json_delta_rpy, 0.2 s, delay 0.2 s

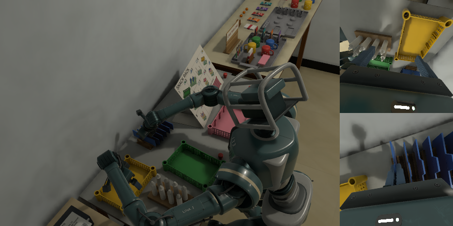R 651 0 68, 50 -3 -87, -6 -100 0, 3. L 478 316 197, -3 -26 -97, 100 -8 -1, 110. Base. Camera -150 789 1291, 43 -57 -70, -85 -52 -10

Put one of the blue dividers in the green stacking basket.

{"right": {"position": {"x": -21.5, "y": 2.1, "z": 12.9}, "rotation": {"roll": -0.1, "pitch": -0.1, "yaw": 8.2}, "grip": 0.00}}
